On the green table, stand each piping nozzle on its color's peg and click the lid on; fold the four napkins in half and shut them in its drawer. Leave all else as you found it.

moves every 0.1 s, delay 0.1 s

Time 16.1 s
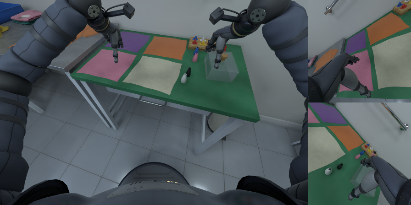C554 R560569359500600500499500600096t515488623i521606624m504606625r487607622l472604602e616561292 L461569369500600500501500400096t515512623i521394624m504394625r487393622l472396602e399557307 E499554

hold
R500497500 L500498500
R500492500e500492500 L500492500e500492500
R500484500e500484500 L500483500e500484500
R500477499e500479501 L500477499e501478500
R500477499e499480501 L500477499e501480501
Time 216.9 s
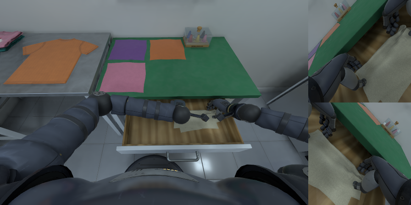C557 R583648327500600503477497597038t515520624i521573625m504573625r488573621l472576610e636563248 L534648326500600503479503402037t515479624i521427625m504427626r487427622l472425609e448593308 E500557

R500500499 L500501499
R500501499
hold
L500501499
R500500499
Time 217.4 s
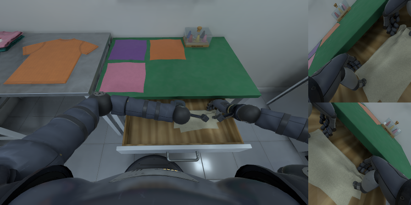C557 R583649326500600503477497597038t515520624i521573625m504573625r488573621l472576609e636563248 L535649326500600503479503402037t515479624i521427625m504427626r487427622l472425609e448593308 E500557

hold
R500501499
L500500499
hold
hold
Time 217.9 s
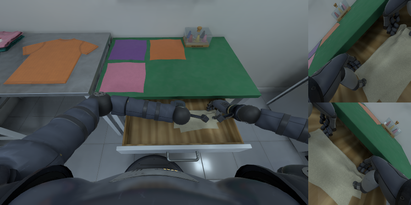C557 R583649326500600504477497597038t515520624i521573625m504573625r488573621l472576609e636563248 L535649326500600503479503402037t515479624i521427625m504427626r487427622l472425609e449594308 E500557

hold
R499497499 L499498500
R499494499 L499495499
R500491498 L500491498
R500489497 L500488497
R500486496 L500486496
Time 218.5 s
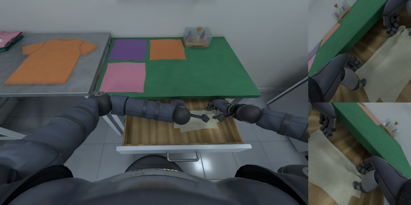C557 R582646325500600503478497597038t515520624i521573625m504573625r488573621l472576610e636561247 L534646325500600503479503402037t515479624i521427625m504427626r487427622l472425609e448593309 E500557

R501484495t500496500i500505500m500505500r500505500l500505500 L500484494t500504500i500496500m500496500r500496500l500496500
R501484492t500488500i500513500m500512500r500513500l501510500 L500484491t500512500i500487500m500488500r500487500l500487500e502493504
R500485488 L500486488t500512500
R500487486 L500488486
R500489485l500503500 L500489485
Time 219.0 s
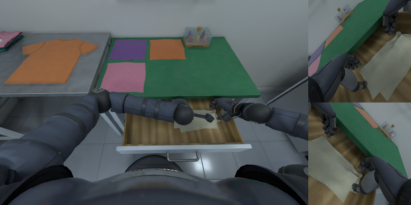C557 R583638321500600504478496597060t515510624i521585625m504584625r488585621l473585610e637554242 L534638320500600504479504402059t515490624i521416626m504416626r487415622l472412609e449590310 E500557

R500491484 L500490485499500500500
R500492485499500500500 L500492486e504505496
R500493488 L500493487e504509494
R500494490 L500494489e503509494
R500496492 L500496493e503506496
